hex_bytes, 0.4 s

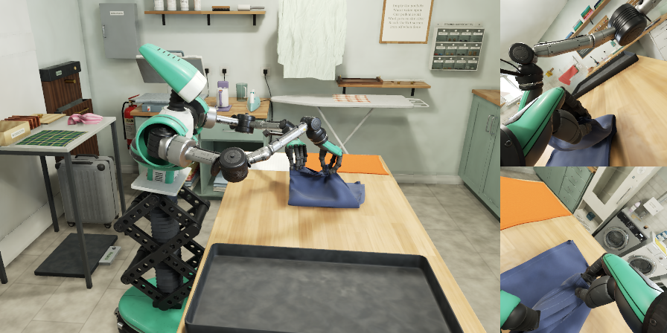R 307 609 1519, -6 100 3, 97 6 22, 2, tips 16 33 124, 21 50 126, 4 50 125, -12 47 121, -28 50 110. L 172 611 1546, 6 85 -53, -9 53 84, 2, tips 12 -30 124, 21 -48 125, 2 -48 126, -12 -48 121, -28 -49 109. Base. Camera 879, 0 37 93, 100 0 0

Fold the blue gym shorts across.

800800800800800800FFF8008008008008008008008008008008008008008008008007FD803800800800FFF800800800800800800800800800800800800800800800800800800
